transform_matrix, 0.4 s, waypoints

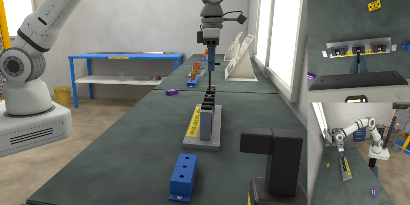R 506 -428 198, 0 -1 -100, -83 -56 0, 5. Base. Camera -192 -951 323, 63 73 -27, 75 -66 -2
matrix: 0.556 -0.831 0.001 0.506 -0.831 -0.556 -0.007 -0.428 0.006 0.003 -1.000 0.198; gripper: 0.005
base: 0.000 0.000 0.000

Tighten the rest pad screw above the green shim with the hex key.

matrix: 0.563 -0.827 -0.001 0.507 -0.827 -0.563 0.013 -0.429 -0.011 -0.006 -1.000 0.189; gripper: 0.000
